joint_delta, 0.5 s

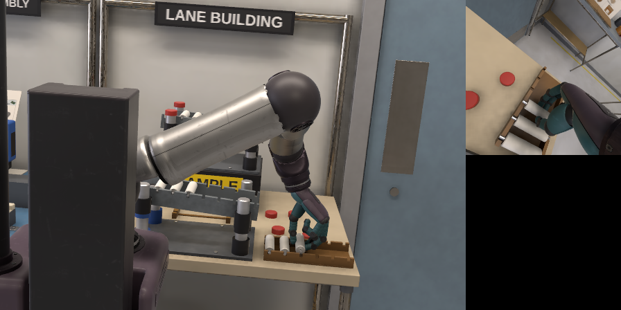R joints 93 60 67 99 -85 67 98, 376 -392 895, 2 26 -96, -6 -96 -26, 17, tips 15 31 124, 23 64 125, 6 64 125, -9 40 62, -21 39 56. Torso joints 681. Camera -931 -210 1408, 97 -1 -23, 1 -100 7

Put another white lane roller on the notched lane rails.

R523399619510622593477485t501510497i499495498m500495498r499500496l500501497
